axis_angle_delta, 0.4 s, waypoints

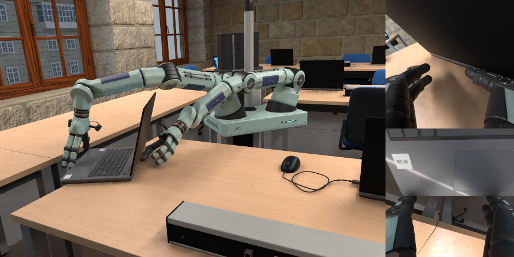R 284 -966 23, -9 -22 -97, 93 -37 0, 152, tips 0 -89 178, 15 93 177, -15 90 178. L 446 -687 25, 48 -78 -40, -88 -41 -24, 77, tips 0 45 173, 15 -54 178, -15 -54 178. Camera 1629 -858 475, -92 28 -27, 30 95 -5

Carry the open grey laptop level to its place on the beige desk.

right position: 1.6 1.4 1.4; rotation: 0.19 -0.30 0.93 5.9; thumb: 0.0 -0.8 -0.3; index: 0.0 0.3 -0.1; middle: 0.0 0.0 0.0
left position: -0.8 -0.9 2.4; rotation: -0.69 -0.12 0.72 3.0; gripper: 12.4; thumb: 0.0 4.7 -0.2; index: 0.0 0.0 0.0; middle: 0.0 0.0 0.0
